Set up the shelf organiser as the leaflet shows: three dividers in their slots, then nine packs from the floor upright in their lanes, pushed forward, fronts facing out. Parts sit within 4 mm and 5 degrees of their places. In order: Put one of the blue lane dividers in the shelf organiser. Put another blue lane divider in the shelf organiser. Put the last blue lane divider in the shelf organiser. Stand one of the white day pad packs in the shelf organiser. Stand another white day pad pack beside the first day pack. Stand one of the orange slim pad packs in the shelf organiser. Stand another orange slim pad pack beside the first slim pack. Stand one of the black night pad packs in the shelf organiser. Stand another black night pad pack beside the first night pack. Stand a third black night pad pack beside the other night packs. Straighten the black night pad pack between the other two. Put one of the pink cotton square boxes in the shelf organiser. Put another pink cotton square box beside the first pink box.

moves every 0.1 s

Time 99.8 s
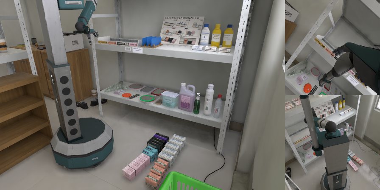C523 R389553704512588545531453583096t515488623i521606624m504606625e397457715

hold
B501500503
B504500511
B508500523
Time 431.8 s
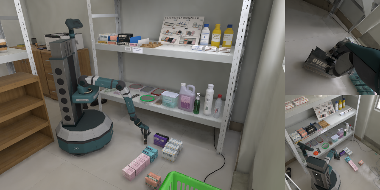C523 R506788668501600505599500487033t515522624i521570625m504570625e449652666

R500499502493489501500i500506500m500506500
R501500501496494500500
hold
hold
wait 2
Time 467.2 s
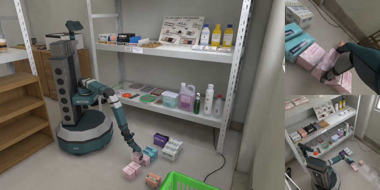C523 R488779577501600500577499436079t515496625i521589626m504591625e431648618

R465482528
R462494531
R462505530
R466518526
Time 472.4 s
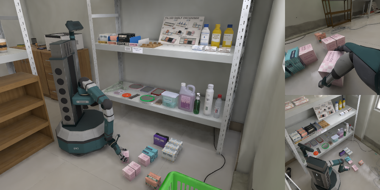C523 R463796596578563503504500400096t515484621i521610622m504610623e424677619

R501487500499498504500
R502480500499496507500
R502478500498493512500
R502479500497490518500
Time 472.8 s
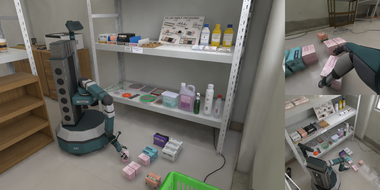C523 R463788596568573507511499401096t515484621i521609622m504610623e426666616

R502483500496486523500
R503487500494481525500
R504492500492477526500
R504495500490473526500
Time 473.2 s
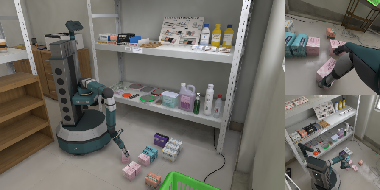C523 R463784596534593513541498409096t515484621i521609622m504610623e429650615

R504497501488470524500t500510503i500490503m500488502
R505498503485467522500t500511503i500489503
R504500504482465519500
R504500504480464517500t500505501i500495500m500495500
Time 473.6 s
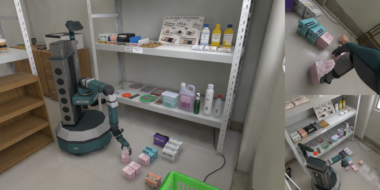C523 R463784597500600497580498440089t515494624i521598625m504599625e431644618

R502501504478465514500i500498500
R501501505477467511500t500503500m500499500
R499502506475469508500t500501500
R499502505473471505500
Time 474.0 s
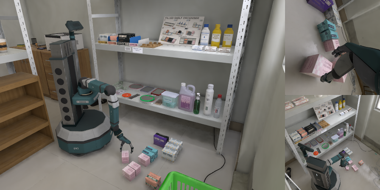C523 R463784597496591460599498485085t515497624i521597625m504597625e433646621

R498503505473475503500
R498503504474479501500
R498503503478485500500
R498502502485490499500
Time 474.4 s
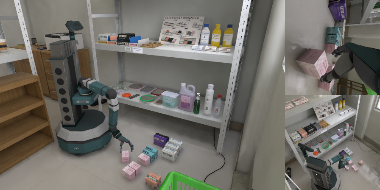C523 R463784598510572432599499513085t515497624i521597625m504597625e434655623

R499501501492495499500
R500501500497498500500
hold
R500500500500500500500
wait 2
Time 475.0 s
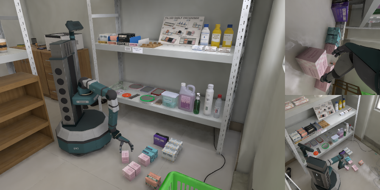C523 R463784597512569428599500516085t515497624i521597625m504597625e434657624

R498503500502501500500
R497507499504503501500
R496512498506504501500
R496516497506505501500
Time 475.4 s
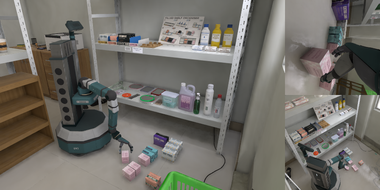C523 R461788597508573432599500512085t515497624i521597625m504597625e434659623

R497518498505504501500
R498518500
R499513500501501500500
R500509500t500507500i500493500m500494500
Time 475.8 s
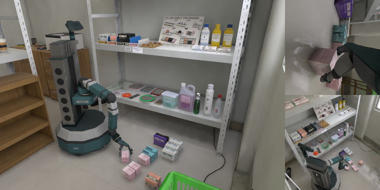C523 R460795597506576435600500509085t515497624i521597625m504597625e432664623

R501504500t500513500i500487500m500488500
Rm500488500
Rt500504500i500498500m500499500
Rt500508500i500495500m500498500
Rt500502500i500498500
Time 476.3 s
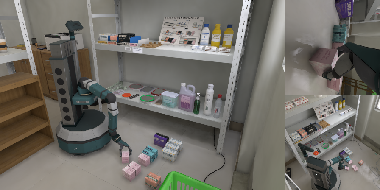C523 R460796597506576435600500509064t515508624i521586625m504588625e432665623

Rt500506500i500494500m500496500
Rt499500500i500499500
Rt500504500i500497500m500499500
Rt500508500i500495500m500498500
R500500500501500500500
R500499500504503500500t500506500
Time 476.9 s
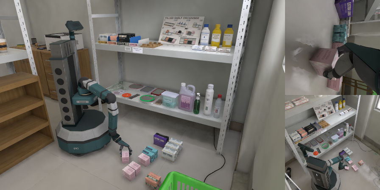C523 R460796597506576435600500509057t515511624i521583625m504585625e432665623

R500499499508506500500i500497500
R501498497515512499500t500503500m500499500
R502497496520517499500t500502500i500498500
R502498497519516499500
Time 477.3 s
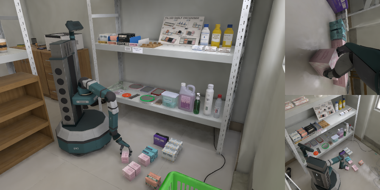C523 R460796596497588452600499492056t515512624i521582625m504585625e432660621

R501498498513512499500i500499500
R500499499506506500500t501500500i500501500m500501500
R500500500501501501500t500496500i500503500m500502500
Rt500494500i500505500m500503500
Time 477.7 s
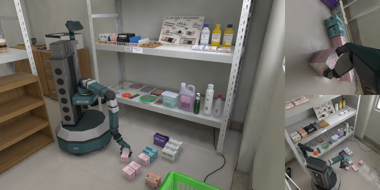C523 R461796596493593463598500482058t515511625i521584626m504585625e432657620

hold
hold
hold
hold
Rt500505500i500495500m500495500
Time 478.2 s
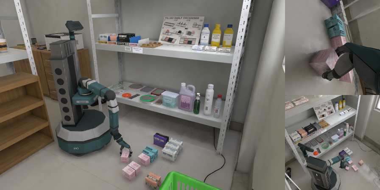C523 R461796596493592462598500482066t515506625i521587626m504587625e432657620

hold
Rm500495500
R500500500500500500500t500504500i500496500m500496500
Ri500498500m500499500
Rt501508500i500495500m500497500
hold
Rt501508499
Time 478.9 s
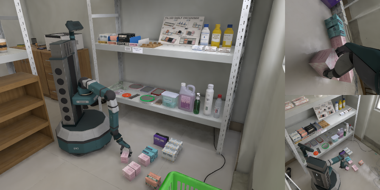C523 R461796596493592462598500482054t515512625i521581626m504582626e432657620

Rt500508499i500495499m500496499
Rt500508499i500495499m500496499
Ri500495499m500495499
R500499500t500504500i500497500m500497500
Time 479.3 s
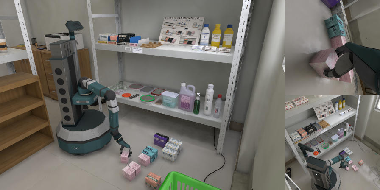C523 R461796596493592462598500482050t515515624i521579625m504581625e432657620

R500497500t500503500
R500492500t500502500i500498500e500492500
R500486500i500499500e500486500
R501480500t500502500e500481500
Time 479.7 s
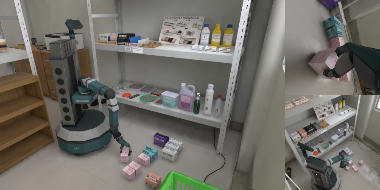C523 R461791596493592462598500482051t515514624i522579625m504580625e432654620

R500476500t500502500e500476500
R500473500e500473500
R500474500t500502500e500475500
R500475500e500476500
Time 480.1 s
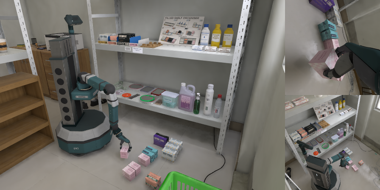C523 R461780597493592462598500482052t515513624i522579625m504580625e432643620

R500477500e500477500
R500478500t500502500e500478500
R500479500e500479500
R500480500m500499500e500480500
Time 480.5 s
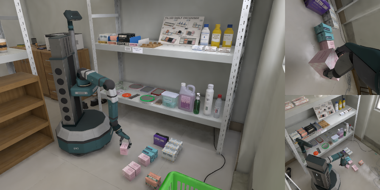C523 R461771597493592462598500482052t515513625i522579625m504580625e432633620

R500480500e500480500
R500479500e500480500
R500479500e500480500
R500481500e500481500
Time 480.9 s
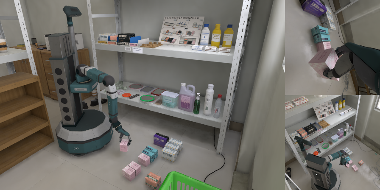C523 R461762597493592462598500482052t515513625i522579625m504580626e432625620

R500482500e500482500
R500481500e500482500
R500480500e500481500
R500481500e500481500
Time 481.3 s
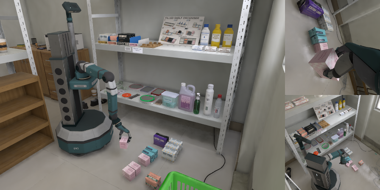C523 R461754597493592462598500482052t515513625i522579625m504580626e432617620

R500485500e499485500
R500490500e499491501
hold
hold
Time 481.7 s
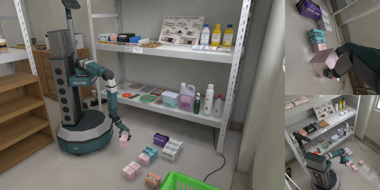C523 R461751597493592463598500482052t515513625i522579625m504580626e432612621

hold
Ri499500500
hold
R500497500
R500490500i500499500
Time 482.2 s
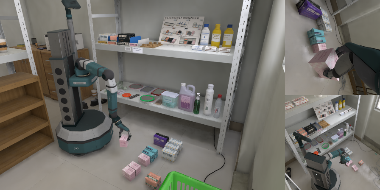C523 R461750597493592462598500482052t515513625i521580625m504580626e432612621

R500479500t500501500
R501462499499500500500
R502447499499500499500
R503437498499500499500
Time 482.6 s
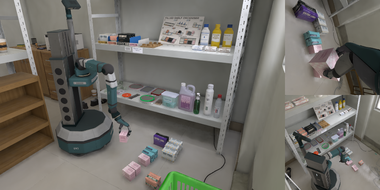C523 R461735596494592462598499482052t515513625i521579625m504580626e433597620

R503432498499500499500
R504431498498500498500
R505431500498499498500
R506431503498499498500
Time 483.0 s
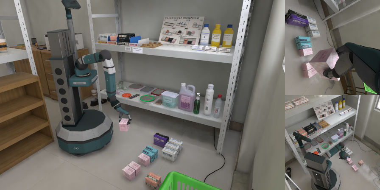C523 R463706596497591459599496483052t515513625i521579625m504580626e428570624

R506432508499498497500
R507434514499497497500
R508435518499496498500
R509435521499495498500
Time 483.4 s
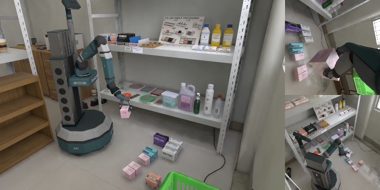C523 R466677601503591458599491488052t515513625i521579625m504580626e418545636

R509436524499494499500
R509437526500494499500
R510437528500494499500
R510437530500493500500
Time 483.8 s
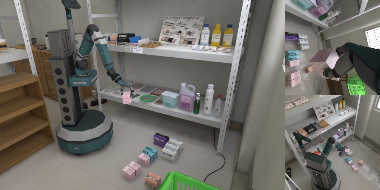C523 R470650612508590457599489496052t515513625i521579625m504580626e401526652

R510438531501493500500
R511439531501493500500
R512439532501492500500
R511438534501492500500
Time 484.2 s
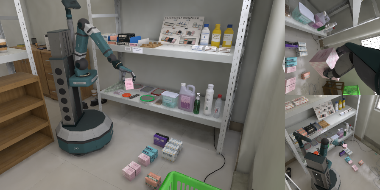C523 R474624625513590459599489507052t515512625i521579625m504580626e380517665

R511439534501492500500
R511439535501492500500
R512440536501491500500
R511440537501491499500
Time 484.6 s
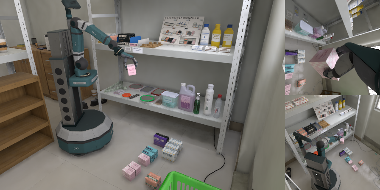C523 R478598640518590461598489519052t515512625i521579625m504580626e364516672

R511441538501491499500
R511442540501491499500
R511444542501490499500
R510445544501490498500
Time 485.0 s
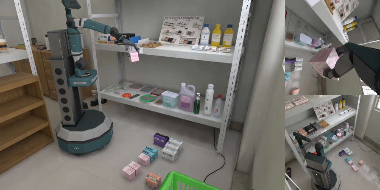C523 R482574656524590464594487532052t515512625i521579625m504580626e356516673

R509446546501489498500
R509448549501489498500
R509451552501488498500
R508456555501488499500
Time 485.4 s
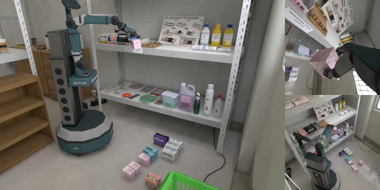C523 R486552675532590469587485546052t515512625i521579625m504580626e357516671

R507461559501487499500
R505468563501486499500
R504476567501486499500
R502483570501485499500
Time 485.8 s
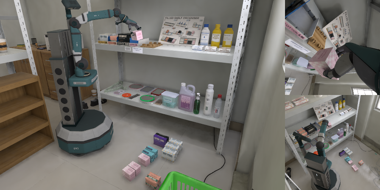C523 R488538700538589477577483562052t515512625i521579625m504580626e364516671

R501490571501485499500
R499495573501486499500
R499499573502486499500
R498502569501487499500
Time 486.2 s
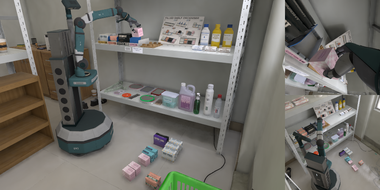C523 R488535729543589485563482576052t515512625i521579625m504580626e373516675

R497503562501489500500
R498502547501492500500
R498502531501495499500
R499501516
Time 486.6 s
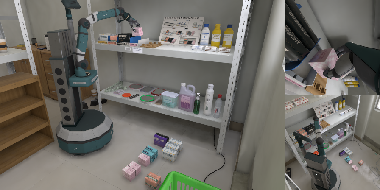C523 R487536748545589491553482583052t515512625i521579625m504580626e379517681

hold
R499500502
hold
R500500501500500500500
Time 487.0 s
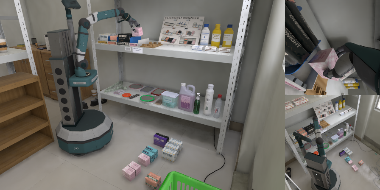C523 R487536750545589492552481583052t515512625i521579625m504580626e379517681

hold
hold
hold
R501501500496499503500
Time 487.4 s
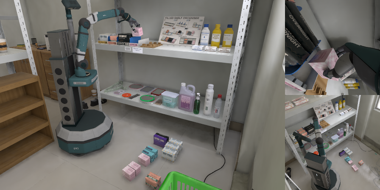C523 R487537750545589492552482583052t515512625i521579625m504580626e379517681

R503504501493497506500
R506509502490496508500
R505510502489496508500
R503511502492497507500
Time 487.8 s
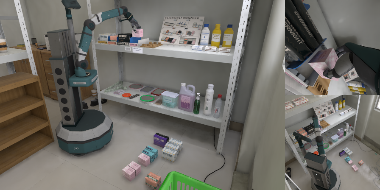C523 R488540750535592481548500588052t515512625i521579625m504580626e388520687

R499511501
R497510501499500502500
R496510501
R497514500
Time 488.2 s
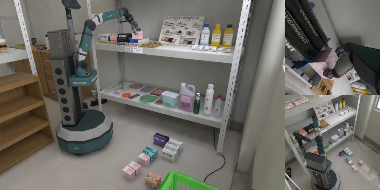C523 R487545751533592479548503588052t515512625i521579625m504580626e389521688

R497516499
R496519498
R496521497
R496520495
